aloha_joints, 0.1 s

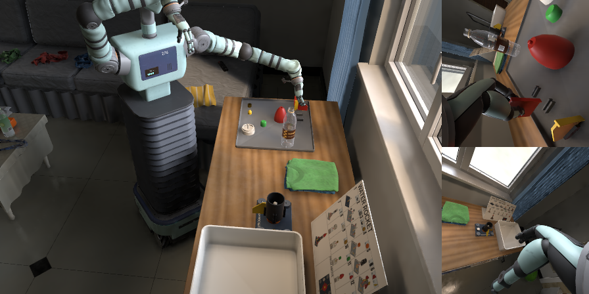R joints 148 49 -90 90 -103 105 -142, 405 -10 643, 0 0 -100, 100 0 0, 81, tips 13 -10 103, 18 89 104, 3 90 105. L joints -2 64 10 48 128 -64 -92, 337 711 86, 25 32 -91, -78 62 0, 0, tips 12 -34 105, 17 -44 105, 3 -47 105. Torso joints 292. Base. Camera 1607 -597 1242, -66 40 -63, 53 85 -2
[-0.034, 1.109, 0.179, 0.832, 2.233, -1.112, -1.614, 0.00, 0.012, -0.034, 0.105, 0.017, -0.044, 0.105, 0.003, -0.047, 0.105, 2.592, 0.848, -1.579, 1.563, -1.796, 1.833, -2.483, 1.00, 0.013, -0.010, 0.103, 0.018, 0.089, 0.104, 0.003, 0.090, 0.105, 0.292, 0.000, 0.000, 0.000]

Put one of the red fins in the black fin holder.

[0.032, 1.191, 0.138, 0.854, 2.196, -1.104, -1.454, 0.00, 0.013, -0.044, 0.101, 0.017, -0.037, 0.102, 0.003, -0.045, 0.104, 2.590, 0.848, -1.579, 1.563, -1.797, 1.831, -2.484, 1.00, 0.013, -0.010, 0.103, 0.018, 0.089, 0.104, 0.003, 0.090, 0.105, 0.293, 0.000, 0.000, 0.000]
